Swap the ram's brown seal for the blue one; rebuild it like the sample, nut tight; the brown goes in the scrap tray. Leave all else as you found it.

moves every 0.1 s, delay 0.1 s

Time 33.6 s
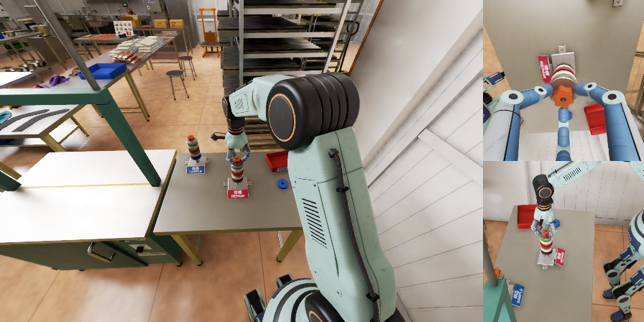C546 R491629379500600500563500577041t500472646i525514646m475514647e521532306

R500500500500552500500
R500501501500553499500
R500500500500553499500
R500500500500549500500
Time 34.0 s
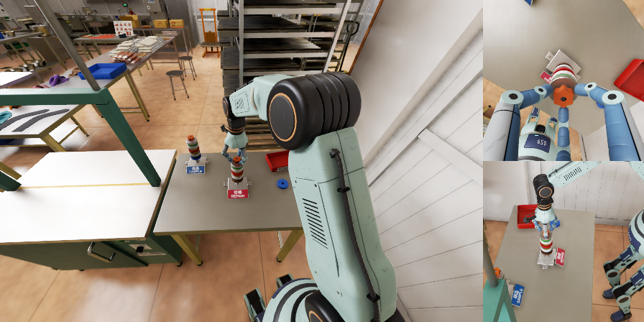C546 R491629380500600500600500509041t500472646i525514646m475514647e521532306

R500500500500530500500
R500500500500511500500
hold
hold
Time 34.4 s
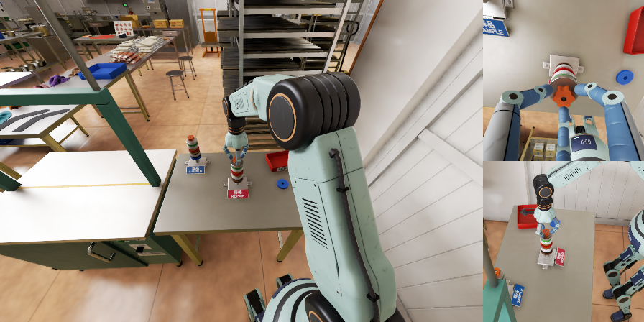C546 R491629380500600500593500463041t500472646i525514646m475514647e521531306

R500501500500497500500t500505500i496498500m505497500
R500501500500496500500t500503500i497498500m504498499
R500501500500497500500t500513495i483490493m517490492
R500501500500495500500t500504500i496498500m504497500
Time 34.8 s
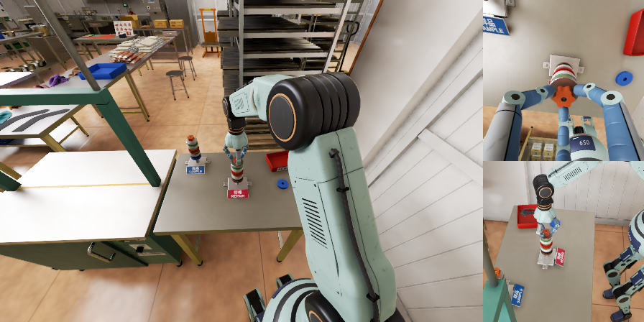C546 R491629380500600500594500466033t500476646i522512646m479512646e521532306

R500500500500477500500t500499501i503502501m497501501
R500500500500457500500t500509497i487492494m514493494
R500501500500448500500t500522488i471483481m530484480
R500500500500446501500t500530481i464479470m538480469
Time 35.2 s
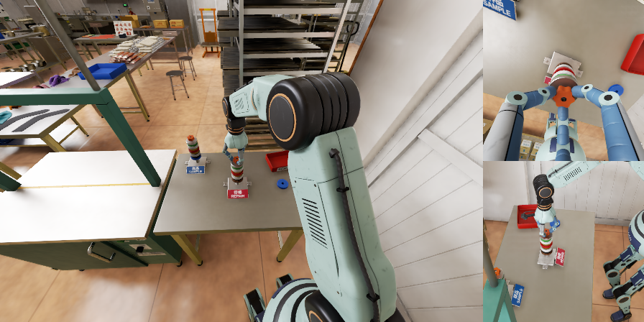C546 R491629380500600500600500499027t500479646i519511645m481510646e521532306

R500500500500446501500
R500499500500446500500t500528482i465480472m536481470
R500499501500446500500m536481471
R500499501500446501500
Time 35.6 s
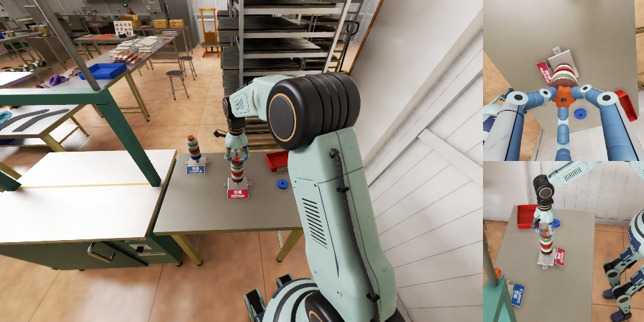C546 R491629379500600500570500571024t500481645i517510644m482510645e521532306

R500499501500446501500
R500499501500446500500
R500499501500446500500
R500499501500447501500
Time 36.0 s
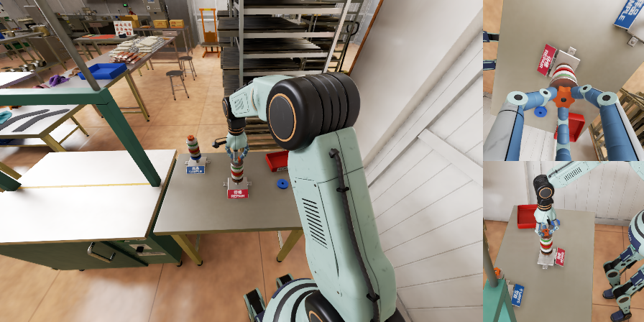C546 R491629379500600500496500600024t500481645i517510644m482510645e520532306

R500499501500446501500
R499499501500446500500
R499499501500446500500
R499499501500446501500
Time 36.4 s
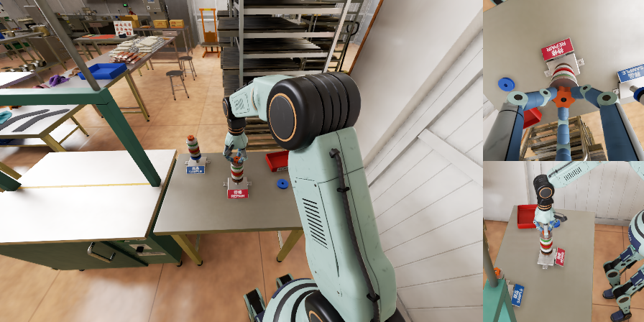C546 R491629379501600500419500559024t500480645i517510645m482510645e520532306

R499499501500446501500
R499499501500446500500
R499499501500446500500
R499499500500446501500
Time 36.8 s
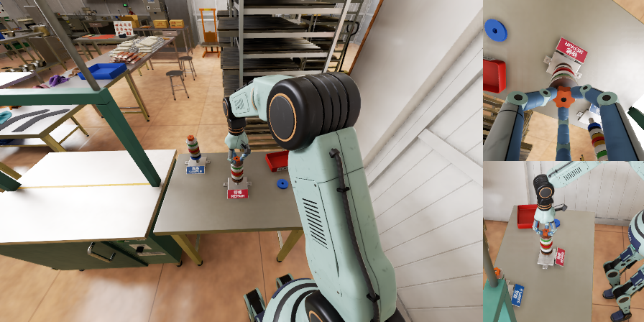C546 R491629379500600500400500492024t500481645i518510645m483510645e520532306

R499499500500446501500
R499499500500445500500
R499499500500446500500
R499499500500447500500
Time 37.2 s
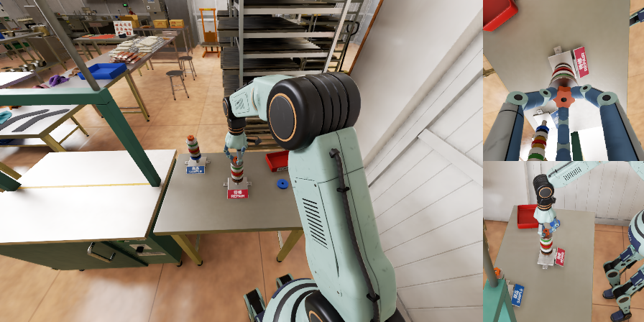C546 R491629379500600500445500416024t500481644i518510645m483510645e520532306

R499499500500446501500
R499499500500449501500
R499499500500468500500i465481473
hold
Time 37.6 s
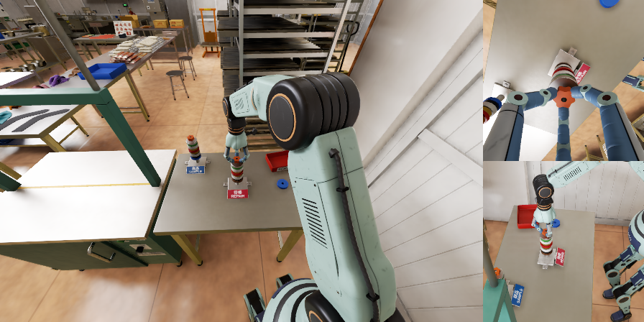C546 R491629380500600500516500401024t500481644i518510645m483510645e520532306

hold
hold
Rt500515493i480489489m521489488
R500498500t500501500i499500500m501500500
Rt500498500i501501500m498501500
